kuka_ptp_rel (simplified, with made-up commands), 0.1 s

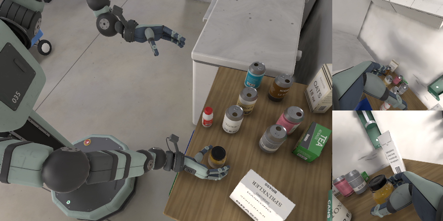R joints 85 7 31 66 -2 58 48, 703 -90 39, 78 58 -25, 59 -80 0, 71, tips 13 -2 104, 18 81 106, 3 81 105, -10 82 102. L joints 144 37 23 134 4 55 49, 547 147 295, 67 -72 -19, -70 -70 15, 81, tips 13 10 103, 18 -89 104, 3 -89 105, -11 -90 102. Torso joints 712. Camera 628 -348 729, -14 53 -84, 99 9 -10

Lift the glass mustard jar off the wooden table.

R: PTP_REL {A1 -0.17, A2 -0.14, A3 0.12, A4 -0.50, A5 0.10, A6 -0.29, A7 -0.01}
R: GRIP(71.6)
L: PTP_REL {A1 -0.02, A2 0.02, A3 -0.01, A4 -0.03, A5 -0.05, A6 -0.02, A7 -0.05}
